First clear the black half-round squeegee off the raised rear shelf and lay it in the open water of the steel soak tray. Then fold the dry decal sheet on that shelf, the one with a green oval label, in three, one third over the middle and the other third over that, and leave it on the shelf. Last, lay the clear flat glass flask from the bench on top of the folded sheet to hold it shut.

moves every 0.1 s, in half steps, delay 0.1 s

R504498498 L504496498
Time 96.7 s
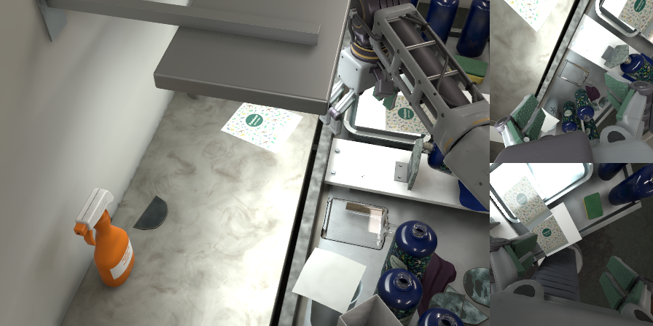C549 R662686515500600500586500551112e760644532 L554683430501600501585499552112e596637339

L502506490501498502500e505494496
L499524478503496503500e519474484
L496536467504496505500e530464475
L493546457505494506500e537464470
L492556453506492508500e538472467
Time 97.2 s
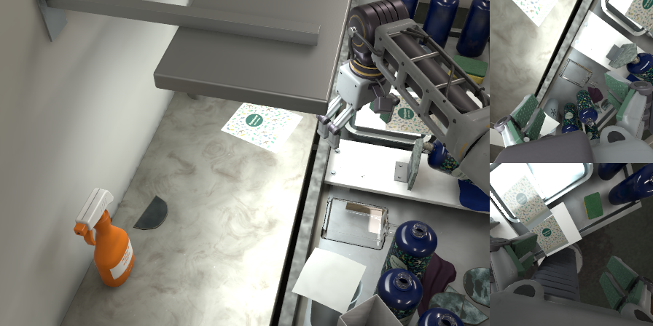C549 R662686515500600500586500551112e760644532 L552689425498600503584500554112e600632335

R503496501 L485566448509492509500e536480468
L477572445510490511494e533484471
L459566449510488513500
L435554460512486516500
L413536474515484517500
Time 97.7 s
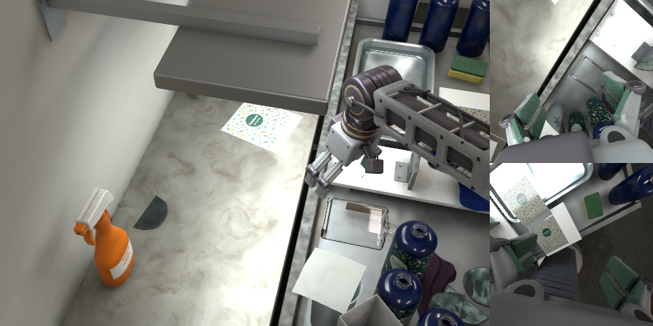C549 R662686515500600500586500551112e760644532 L544707412488599510578503562106e610626327

L403520490515484517500
L398508499515484517500
L395504502515484517500
L395502502512484516500
L396502504512484516500
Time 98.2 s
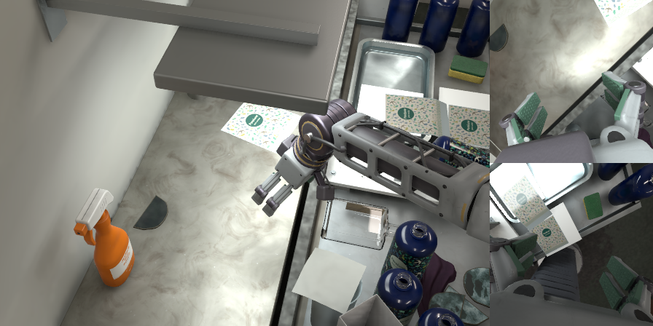C549 R662686515500600500586500551112e760644532 L517713410471594520567505574106e605633328

L396502504513484518500
L395502502515484517500
L395502502515484517500
L393502503513484518500
L395500502513484518500
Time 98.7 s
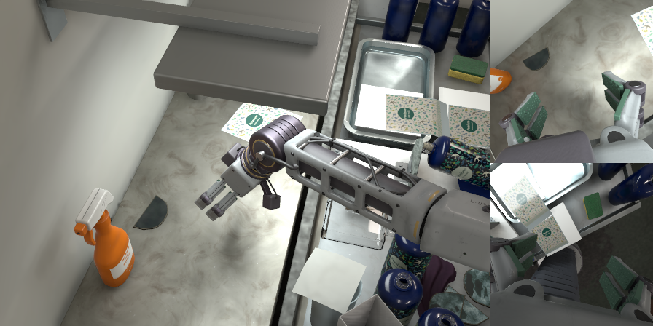C549 R662686515500600500586500551112e760644532 L488715410455586525556504583106e595647334

L399502500515484517500
L402502501515484517500
L403502501513486518500
L417502501511486515500
L440502499510488511500
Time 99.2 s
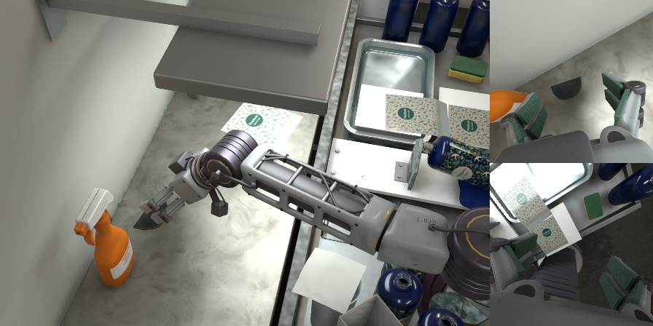C549 R662686515500600500586500551112e760644532 L461717410441575528544501590106e587669347

L467500500
L488496499
L502494499501498502500
hold
hold
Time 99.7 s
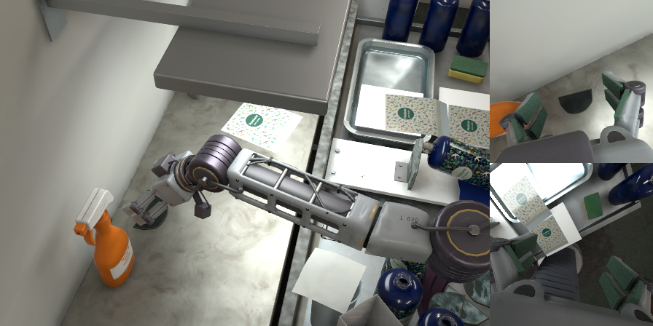C549 R662686515500600500586500551112e760644533 L454718411437572528541500591106e585676356

L495510503501500502500
L485524505502500504500
L479532507503502505500
L478532506
L489528505502500504500
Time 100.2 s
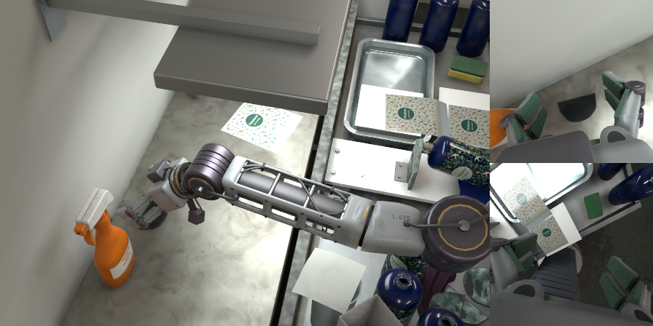C549 R662686515500600500586500551112e760644532 L450724412435570529541500591106e584680362

L499520503
L503510497
hold
hold
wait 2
L506494499
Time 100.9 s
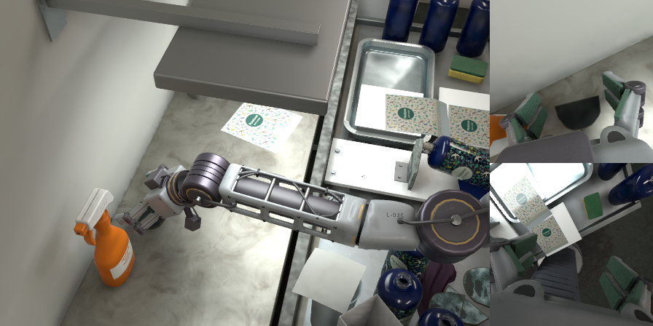C549 R662686515500600500586500551112e760644532 L448729412434569530541500591106e584682367

L508492498
L510490498
hold
hold
hold
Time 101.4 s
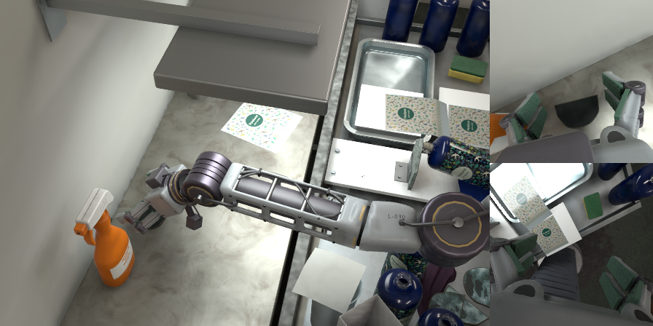C549 R662686515500600500586500551112e760644533 L449728412434569530541500591106e584682365

hold
L505496497
L505502497
L505504497
L504506500
L504506500
L506506499
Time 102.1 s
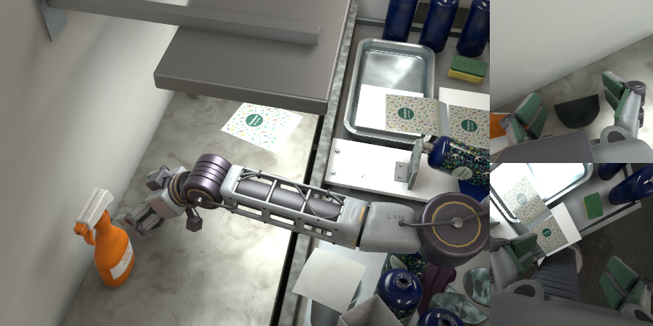C549 R662686515500600500586500551112e760644532 L449730412434569530541500591106e584683366

L505506497
L505506497
L504506500
L506494499
hold
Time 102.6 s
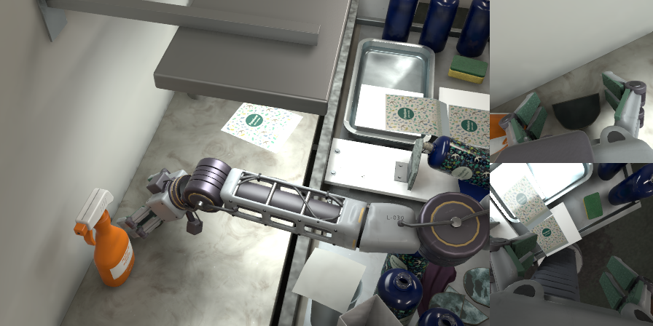C549 R662686515500600500586500551112e760644532 L449732412434569530541500591106e584683367

hold
L504496498
hold
hold
L506490499500500500486
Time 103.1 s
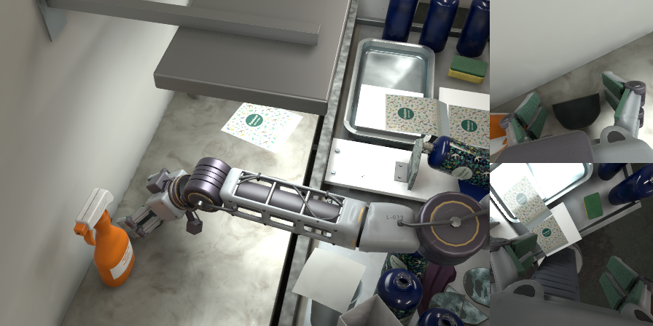C549 R662686515500600500586500551112e760644532 L449732412434569530541500591106e584683367

L506488499500500500472
L505488497
L505490497
hold
L504490500
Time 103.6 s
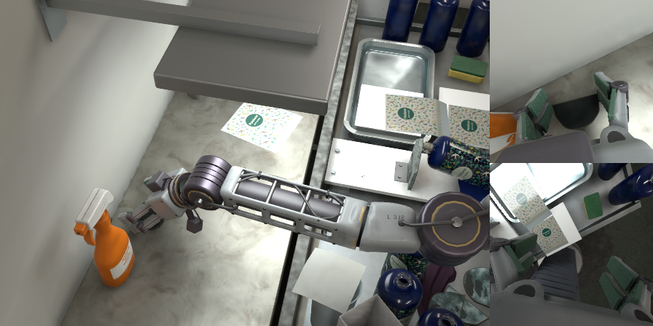C549 R662686515500600500586500551112e760644532 L449730412435570529541500591085e584683366

L507474501
L511454499501500502490
L522442501
L534442502
L537454505
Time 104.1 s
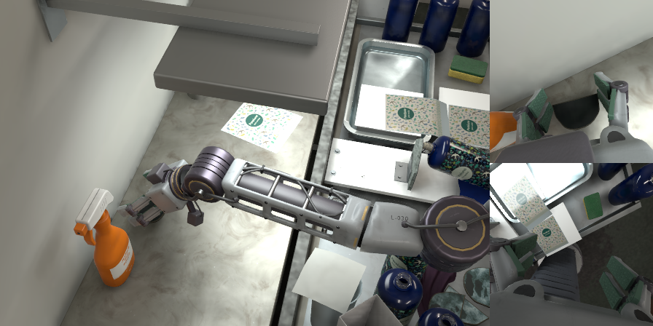C549 R662686515500600500586500551112e760644532 L450723413434569530541500591085e584680361

L530468504
L517484503
hold
L504496500
hold
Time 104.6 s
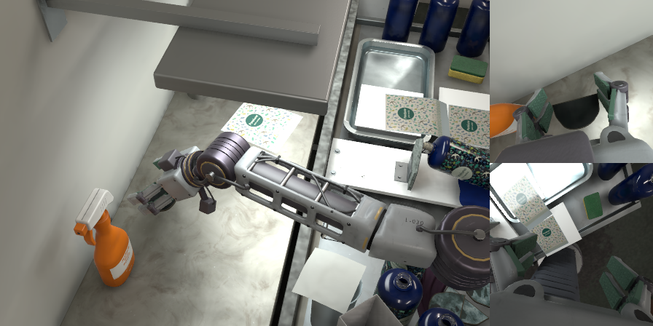C549 R662686515500600500586500551112e760644532 L456717414434569530541500591085e586676353

hold
Le497500508
hold
Le493494510
hold
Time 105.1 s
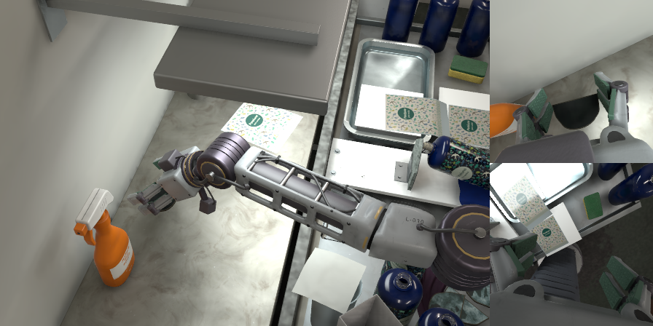C549 R662686515500600500586500551112e760644532 L456716414434569530541500591085e586675353

L504496498500500500500e495490509
Le495490509
L503492497500500500500
L506496499
Le497494508
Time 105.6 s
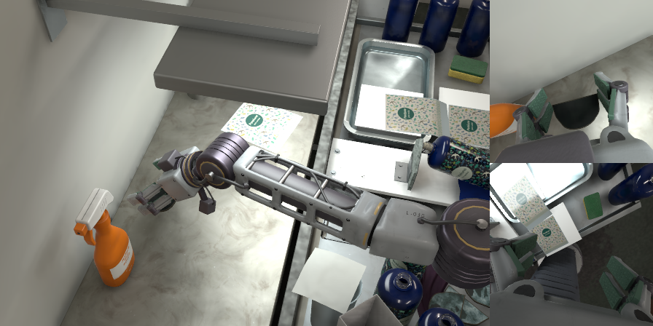C549 R662686515500600500586500551112e760644532 L456717414434569530541500591085e585671353

hold
hold
Le494498511
L504496498
Le495494509
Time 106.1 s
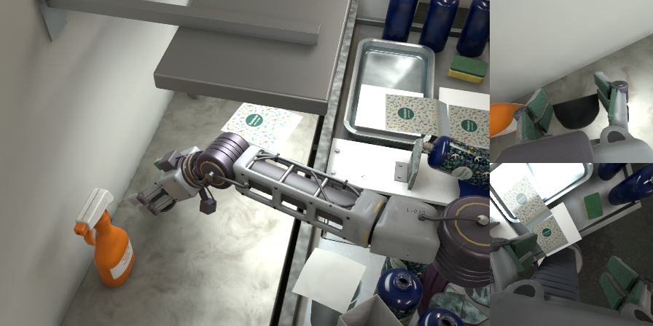C549 R662686515500600500586500551112e760644532 L456717414435569530541500591085e585669353

L505498497
Le495496509
hold
Le494496511
hold
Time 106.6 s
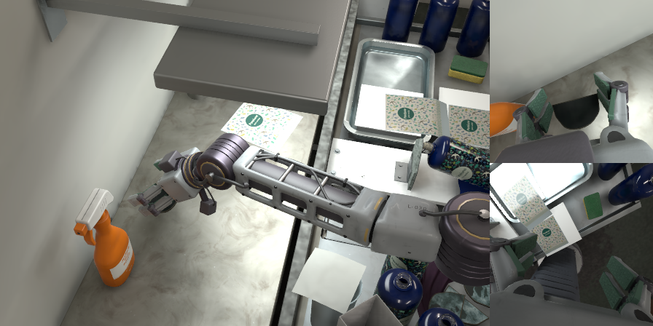C549 R662686515500600500586500551112e760644533 L456717414434569530541500591085e585667352

hold
L504498498
hold
hold
L529494511500502500500
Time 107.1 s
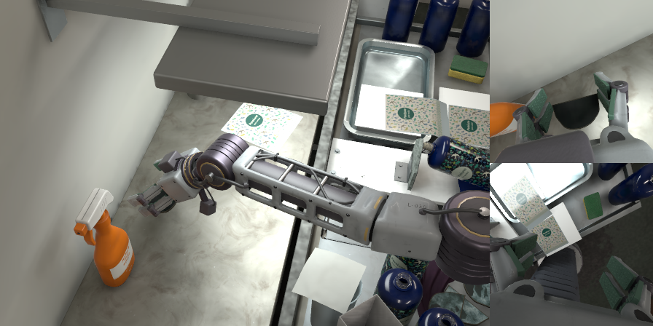C549 R662686515500600500586500551112e760644533 L456717414434569530541500591085e585666352

L555492523499504498500
L577488533497506499500
L588488539499508498500
L597490543498510496500
L598490545498510496500
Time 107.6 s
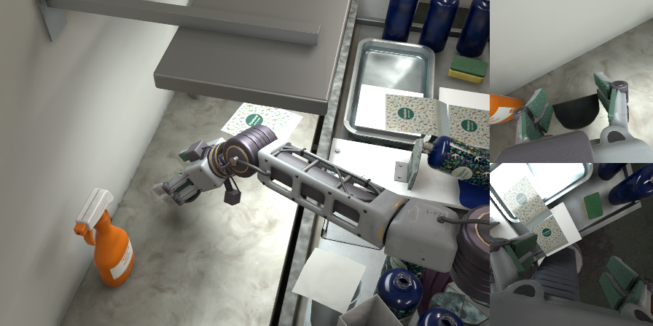C549 R662686515500600500586500551112e760644533 L470716420436570532545501589085e589663343

L599490547498510496500
L601490546498510496500
L601488546499510498500
L601488546497508499500
L601490546497508497500
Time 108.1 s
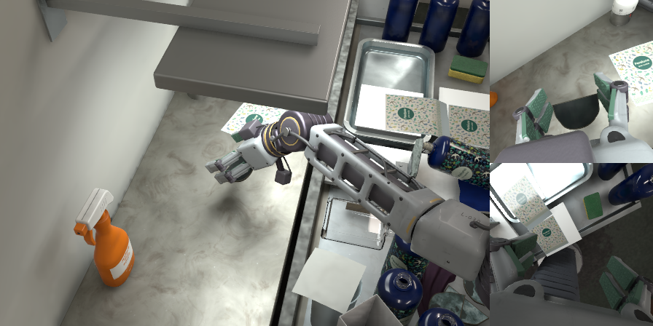C549 R662686515500600500586500551112e760644533 L496714433440572536553501585085e594658334

L598490545498510496500
L598490545498510496500e502504495
L599490547499510498500e500506500
L599488547499510498500e496504506
L601492546497508497500e492506510
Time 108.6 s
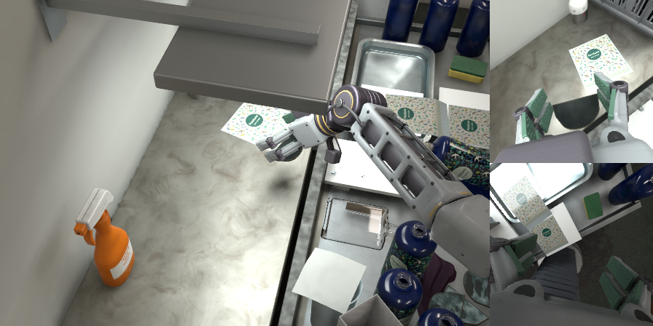C549 R662686515500600500586500551112e760644533 L522712445444573539559502580085e596657331

L598490550497508497500
L593492554499510498500
L589496560499510498500
L587498564497510497500
L581500570497512497500
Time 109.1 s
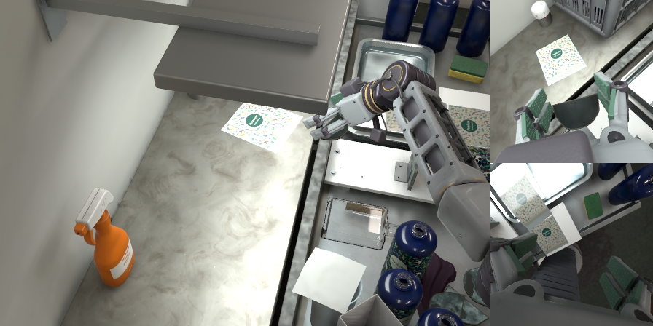C549 R662686515500600500586500551112e760644532 L547711459449575542566502575085e593659335

L577502577498512496500
L571504582498514496500
L565504584497514497500
L561508589497516497500e471528590
L555510591499514498500
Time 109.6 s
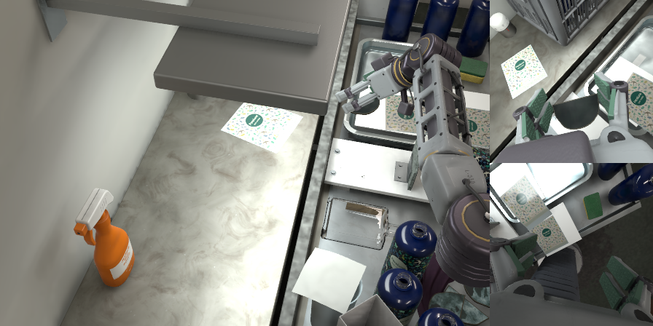C549 R662686515500600500586500551112e760644532 L567713480457578545574502567085e585667353

L550508594499514498500
L550512594498514496500
L550510594498514496500
L549510592499514498500
L549510592497514499500
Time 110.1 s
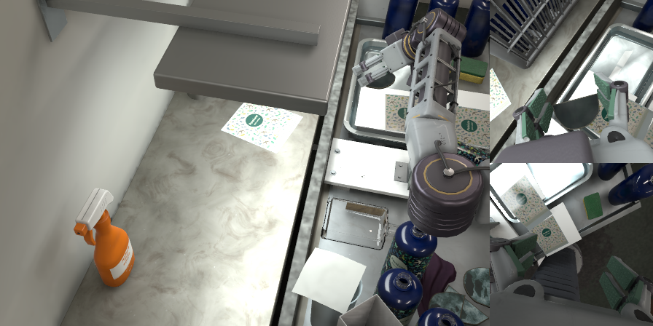C549 R662686515500600500586500551112e760644532 L579716503465580548582502558085e581674379

L550510594497514499500
L550510594499514498500e518510600
L550512594498514496500
L547516593498516496500
L546522589499516498500
